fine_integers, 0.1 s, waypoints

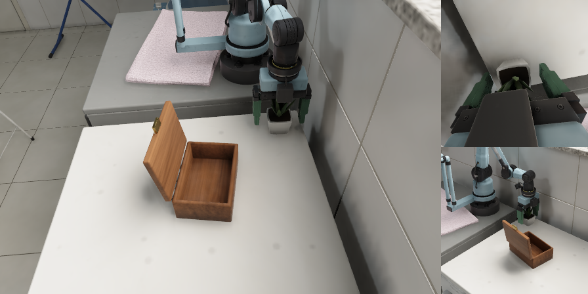R 263 45 36, -1 0 -100, -6 -100 0, 94. Camera 848 -103 555, -69 1 -72, 6 100 -5
26343,4486,3561,31385,-996,-105,9400

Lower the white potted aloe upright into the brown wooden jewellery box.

26345,4488,3542,31383,-1129,-107,5400
